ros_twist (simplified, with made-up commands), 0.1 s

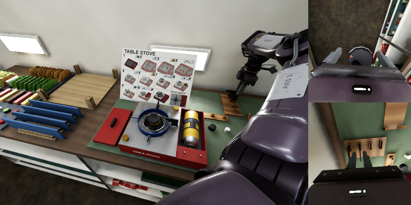R 294 -765 105, 0 0 -100, -65 76 0, 20. L 354 447 163, 0 0 -100, 71 -71 0, 110. Base. Head -36 43. Camera 120 -50 538, 59 -43 -68, -59 -81 0

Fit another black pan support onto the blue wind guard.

right_twist: {linear: {x: -0.006, y: 0.003, z: -0.072}, angular: {x: 0.00, y: 0.00, z: 0.00}}
right_gripper: {position: 0.020}
left_twist: {linear: {x: 0.000, y: 0.000, z: 0.000}, angular: {x: 0.00, y: 0.00, z: 0.00}}
left_gripper: {position: 0.110}
cmd_vel: {linear: {x: 0.000, y: 0.000}, angular: {z: 0.00}}
head: {pan: 0.00, tilt: 0.00}
